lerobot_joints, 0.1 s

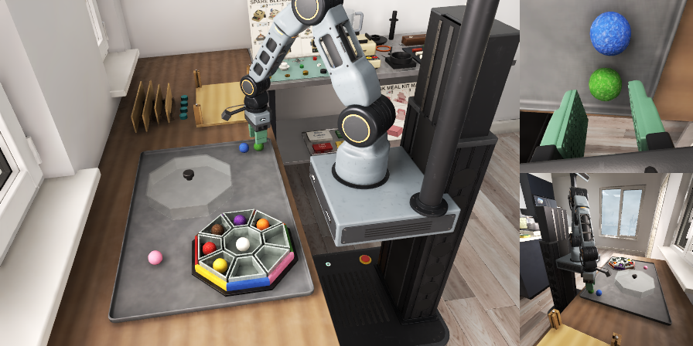R joints 47 24 123 0 33 -63, 317 -273 58, 1 0 -100, 27 -96 0, 40. Torso joints 434. Base. Camera 419 869 753, -7 -80 -59, -99 12 -5
{"j1.pos": 46.8, "j2.pos": 24.1, "j3.pos": 122.9, "j4.pos": 0.5, "j5.pos": 32.8, "j6.pos": -63.1, "grip.pos": 43, "t1.pos": 433.8, "forward.pos": 0.0, "left.pos": 0.0, "turn_left.pos": 0.0}

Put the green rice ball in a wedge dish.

{"j1.pos": 46.8, "j2.pos": 26.9, "j3.pos": 123.0, "j4.pos": 0.5, "j5.pos": 30.0, "j6.pos": -63.1, "grip.pos": 43, "t1.pos": 433.7, "forward.pos": 0.0, "left.pos": 0.0, "turn_left.pos": 0.0}
